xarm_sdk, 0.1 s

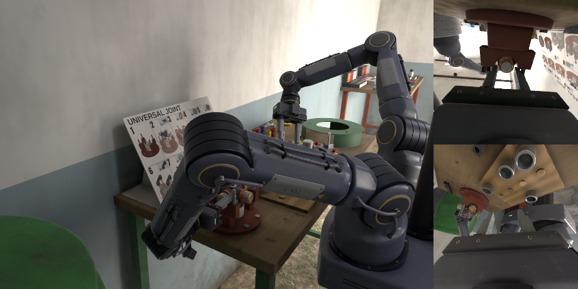R 399 -188 1012, -30 59 -75, -68 -68 -27, 52. L 421 190 948, 1 -100 1, 100 1 -1, 37. Base. Camera -25 840 1375, 54 -77 -34, -82 -58 1
right.set_servo_cartesian([399.0, -188.1, 1011.9, -160.4, 37.3, -33.0])
right.set_gripper_position(402)
left.set_servo_cartesian([421.0, 189.9, 947.8, -30.3, 89.4, -119.6])
left.set_gripper_position(284)
base.move(0.0, 0.0, 0.0)

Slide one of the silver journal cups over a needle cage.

right.set_servo_cartesian([404.3, -205.4, 978.4, -173.3, 22.5, -47.0])
left.set_servo_cartesian([421.0, 204.3, 956.2, -24.1, 89.3, -113.5])
base.move(0.1, 0.1, 0.0)
